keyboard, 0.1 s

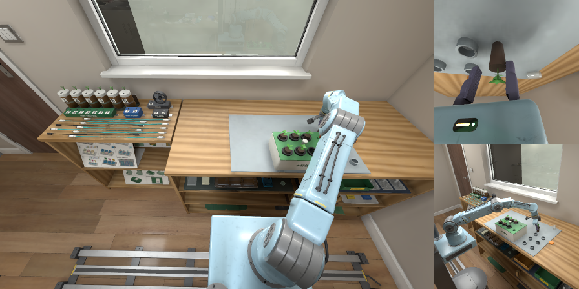R 610 628 662, 23 96 13, -49 0 87, 46. Base. Camera 697, 0 78 63, 100 0 0

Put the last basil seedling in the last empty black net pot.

-
